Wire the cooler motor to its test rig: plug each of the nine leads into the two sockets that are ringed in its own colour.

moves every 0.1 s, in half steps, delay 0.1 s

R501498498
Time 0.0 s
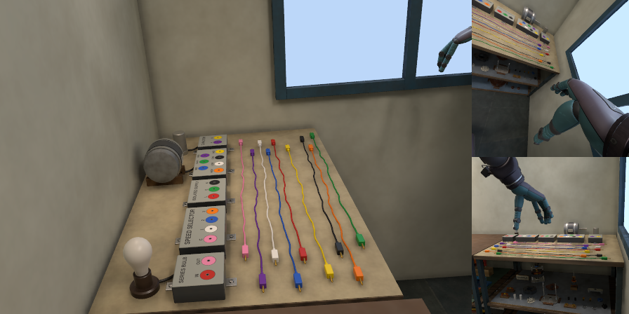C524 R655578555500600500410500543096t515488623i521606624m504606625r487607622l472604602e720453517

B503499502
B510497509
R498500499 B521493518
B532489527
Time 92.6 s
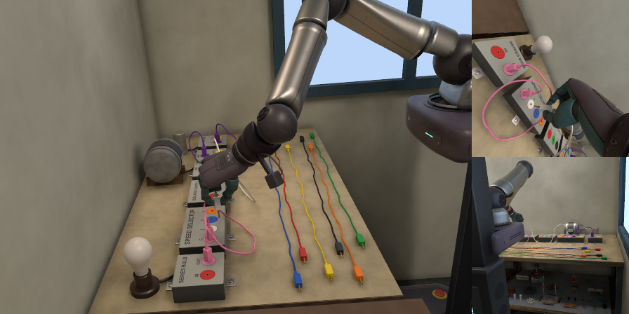C524 R478617451486587548403497476002t516535624i516559625m507545563r490543556l478542551e547520502

R480534501542492507500t502525490i504476489
R490528499534494506500t502523491i504478490
R497518500523496504500t501515495i503486495m500500499r500500499
R502510501514498502500t501513496i502487496
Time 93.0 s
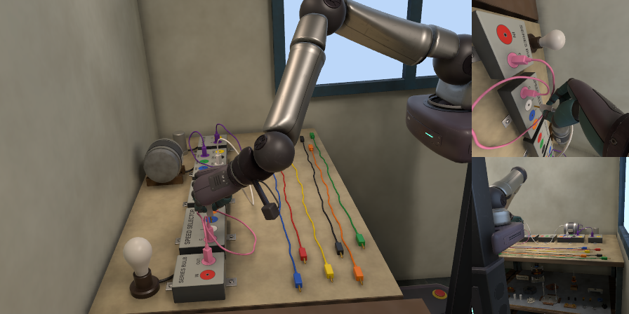C524 R475622452481573566404500472001t516535624i518558625m507545563r490543556l478542551e544526491

R502504501i500487495
R502502501
hold
hold
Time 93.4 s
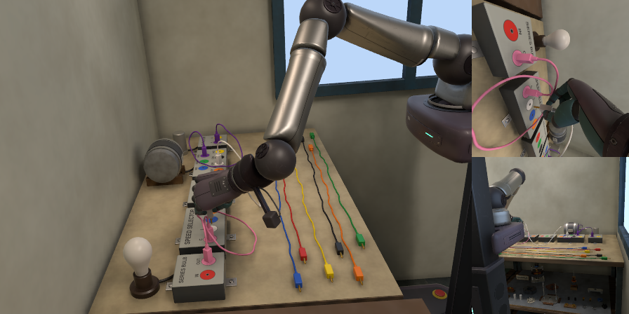C524 R474623452480570569404501472002t515535624i517558625m507545562r490543555l478542551e543528488

hold
R504504501499500510500
R504508501500500518500
R506512500500500518500
R503514500
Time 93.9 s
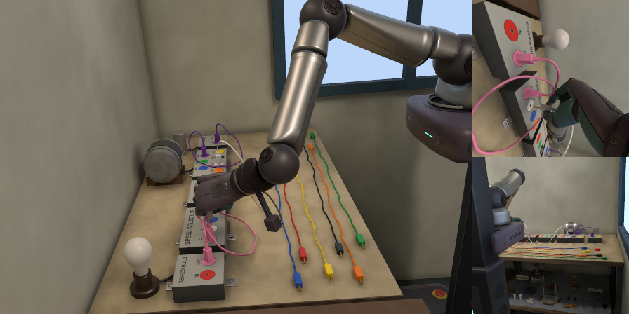C524 R474623452477569568404497472002t515535624i517558625m507545562r490543555l478542551e543528487

R502512501500500506500
R502510501
R502508501
R502508501e495514503
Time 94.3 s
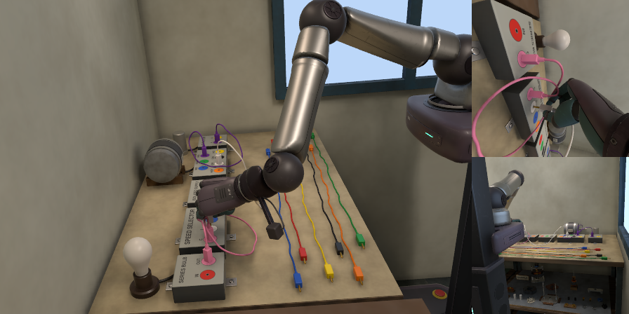C524 R474626452474568569404492472002t515535624i517558625m507545562r490543555l478542551e543530485

hold
hold
hold
R503500503
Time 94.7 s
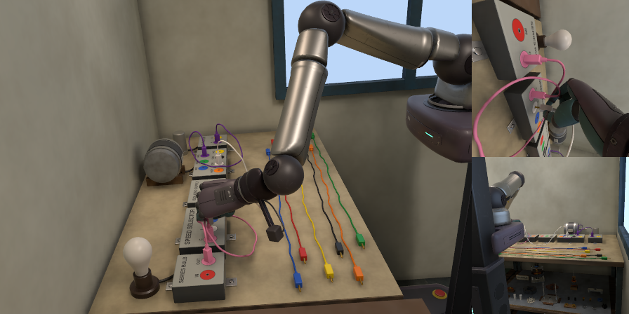C524 R474627452474568569404492472002t515535624i517558625m507545562r490543555l478542551e542532486

hold
hold
hold
R502506501t502515495i502485495
R502512501t502516494i502484494
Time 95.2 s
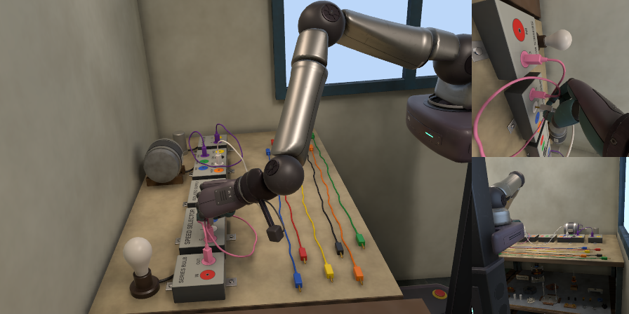C524 R475627452474568569404492472002t515535624i517558625m507545562r490543555l478542551e542532486

R503518503t502518493i502482493
R506522502t503521492i503479491
R509524505t504524490i505476489
R509522505t504528488i505473487
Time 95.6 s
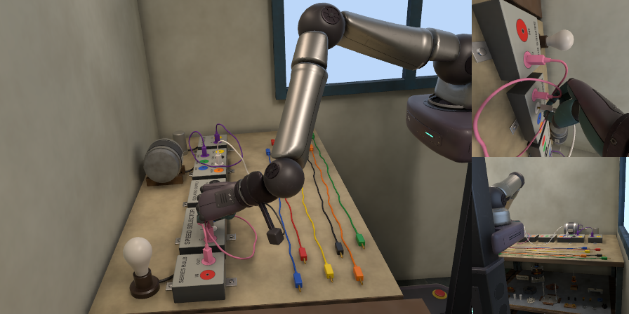C524 R475629452474568569404491472001t514536624i516559625m507545562r490543555l478542551e542533485

R509522508t505530486i506470484
R508524509t506533484i507467482
R506524508
R506522505
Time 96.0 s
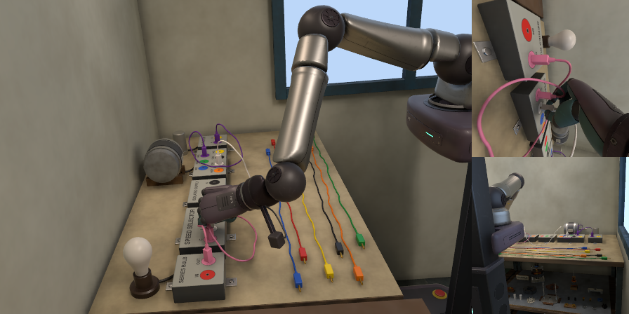C524 R475630452473568569405491472000t512537623i516559625m507545562r490543555l478542551e542534484

R510518504
hold
R505508504
R499498504
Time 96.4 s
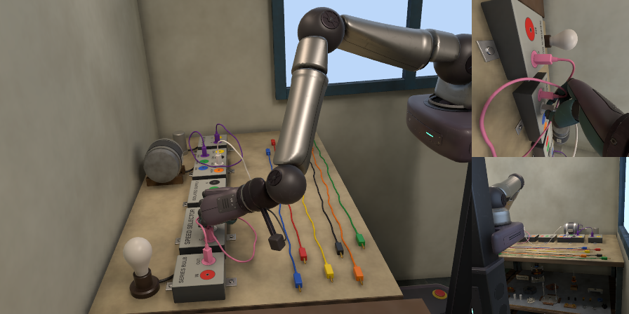C524 R475631452473567569405490472000t511538623i516560625m507545562r490543555l478542551e542535484

R499496504
R499496504
hold
hold
